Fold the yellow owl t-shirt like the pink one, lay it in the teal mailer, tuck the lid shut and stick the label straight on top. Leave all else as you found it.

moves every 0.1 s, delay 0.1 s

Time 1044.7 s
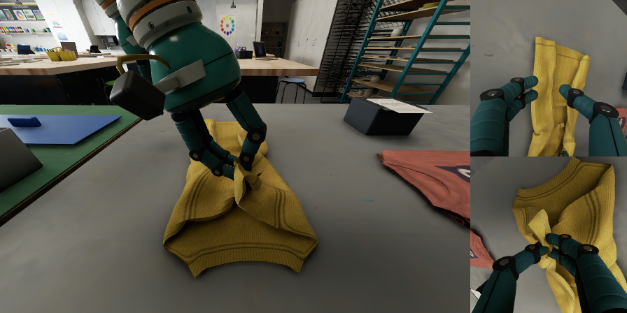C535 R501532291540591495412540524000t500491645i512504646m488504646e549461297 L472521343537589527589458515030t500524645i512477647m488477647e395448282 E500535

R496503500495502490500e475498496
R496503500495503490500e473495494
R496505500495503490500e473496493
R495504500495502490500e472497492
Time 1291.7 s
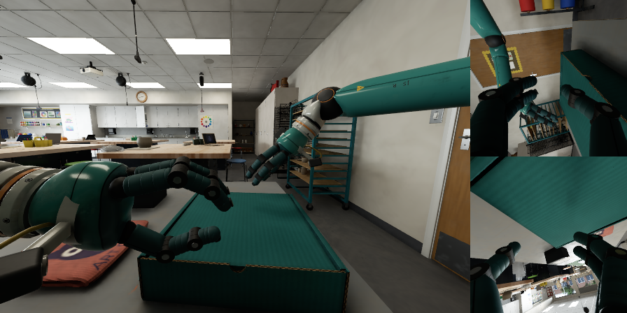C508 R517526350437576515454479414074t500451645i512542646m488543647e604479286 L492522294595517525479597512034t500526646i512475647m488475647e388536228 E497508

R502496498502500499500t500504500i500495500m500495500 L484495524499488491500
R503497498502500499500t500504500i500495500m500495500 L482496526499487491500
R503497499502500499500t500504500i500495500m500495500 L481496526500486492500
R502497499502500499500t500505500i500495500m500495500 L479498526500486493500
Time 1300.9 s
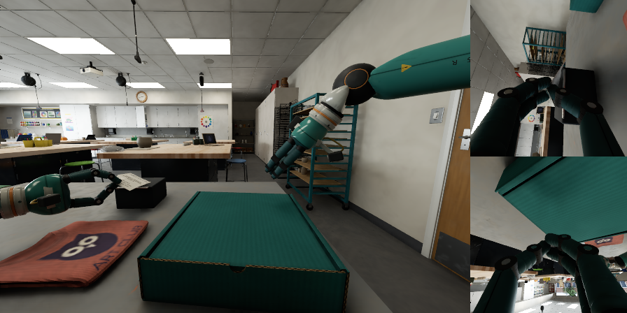C508 R524521346444576532450500413000t500494645i512503646m488503646e614472279 L416532355565498576506600497000t500505644i512496646m488494645e412544244 E497508

L511487489498500494500
L514488490498501495500e508507493
L516490490497501496500e509507493
L517491491497501496500
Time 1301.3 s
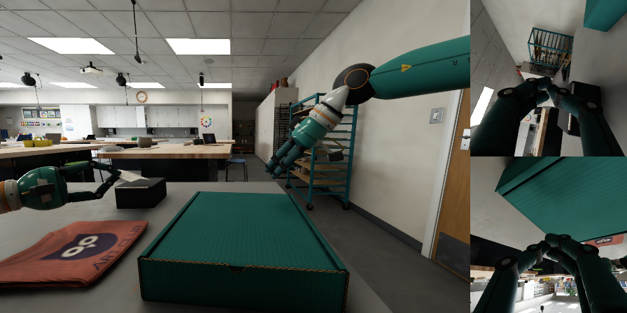C508 R524521346444576532450500413000t500494645i512503646m488503646e614472279 L421526350565495576515599493000t500505644i512496646m488494645e415547240 E497508

L518493492498501496500
L520495492498501496500
L520495493498501497500
L520497494498501497500
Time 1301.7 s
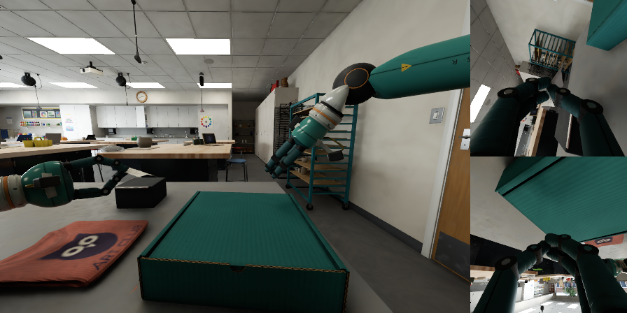C508 R524521346444576532450500413000t500494645i512503646m488503646e614472279 L430522346566494575521597489000t500505644i512496646m488494645e419550236 E497508

L516498495
L512499496499500499500
L506500498499500499500
hold
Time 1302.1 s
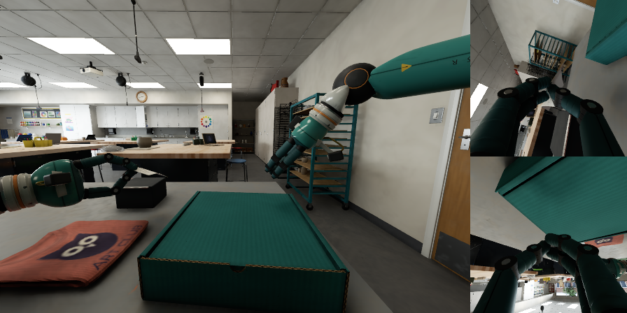C508 R524521346444576532450500413000t500494645i512503646m488503646e614472279 L436521344566494575524596487000t500505644i512496646m488494645e422552234 E497508

hold
hold
hold
L506499497
L514498493
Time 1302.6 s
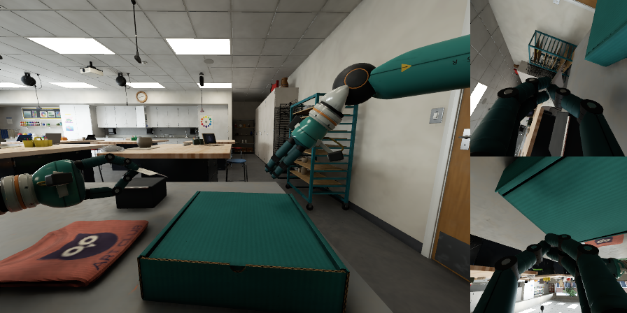C508 R524521346444576532450500413000t500494645i512503646m488503646e614472279 L437522344566494575524596486000t500505644i512496646m488494645e422552234 E497508

L522498489499501500500e513505491
L528497487498501499500
L530497486
L531498486499501500500
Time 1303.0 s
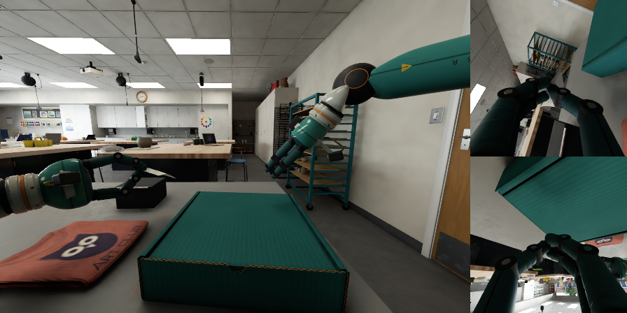C508 R524521346444576532450500413000t500494645i512503646m488503646e614472279 L445521340566495575524596485000t500505644i512496646m488494645e427554230 E497508

L531498486499501500500
L531498486499501499500
L531499486499501499500
L531499487499501499500i500506498
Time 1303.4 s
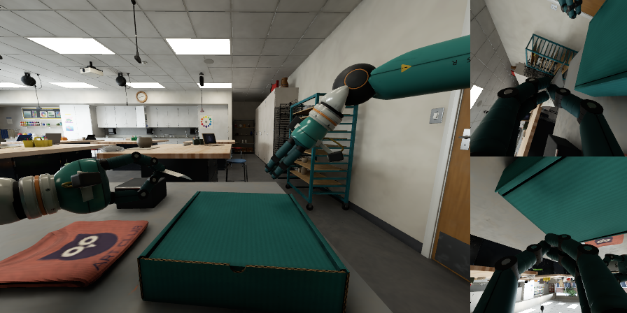C508 R524521346444576532450500413000t500494645i512503646m488503646e614472279 L461520333567496574525595483000t500505644i512496646m488494645e436557223 E497508

L531499487498502500500
L532500487498502500500
L532501488
L532501488499501499500
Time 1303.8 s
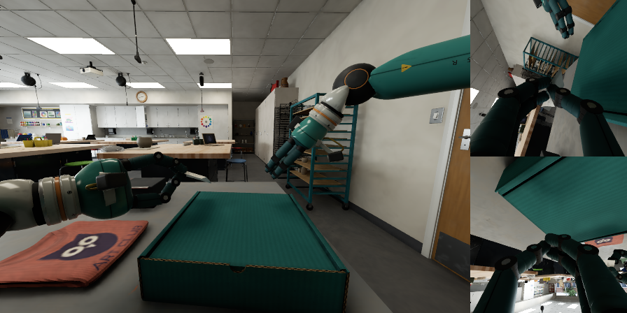C508 R524521346444576532450500413000t500494645i512503646m488503646e614472279 L473520328568497573525595480000t500505644i512496646m488495645e442557220 E497508

L532501488
L531502489499501500500
L531503489499502500500e510500489
L531504489e503500489
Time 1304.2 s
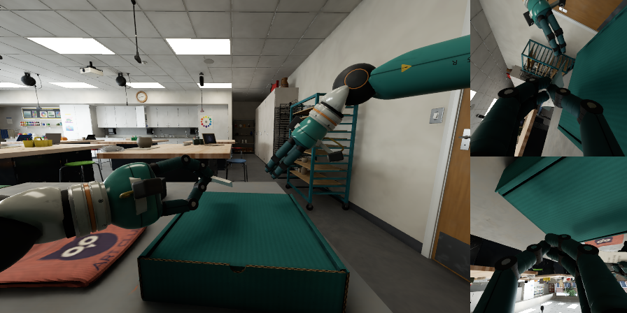C508 R524521346444576532450500413000t500494645i512503646m488503646e614472279 L488521322569498572525594478000t500505644i512496646m488495645e452557213 E497508

L525503491499501499500e500500492
L518502494e502500495
L509502497e502500498
Le501500500
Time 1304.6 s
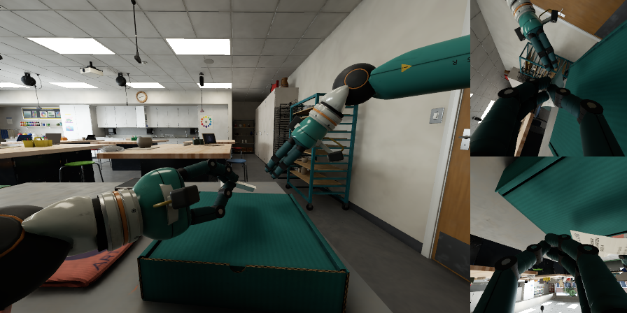C508 R524521346444576532450500413000t500494645i512503646m488503646e614472279 L498522319570498571526594477000t500505644i512496646m488495645e453557210 E497508

hold
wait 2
R499500501 L499500501 B499499500
R497500502 L497500502 B498497500
R495500503 L495500503 B497496500
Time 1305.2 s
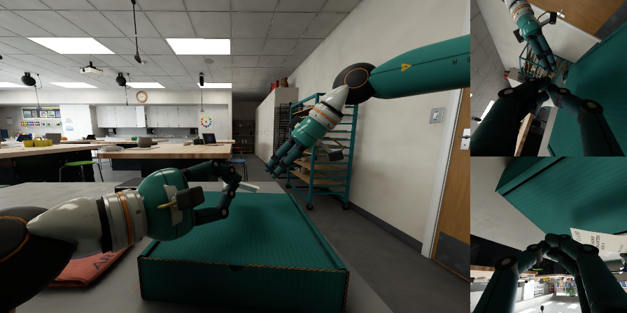C508 R524521346444576532450500413000t500494645i512503646m488503646e614472279 L498522319570498571526594477000t500505644i512496646m488495645e453557210 E497508

R494500504 L494500504 B496494500
R492501505e492498506 L492500505 B495492500
R491500505 L491500505 B494490501
R490499506 L490500506 B493489501
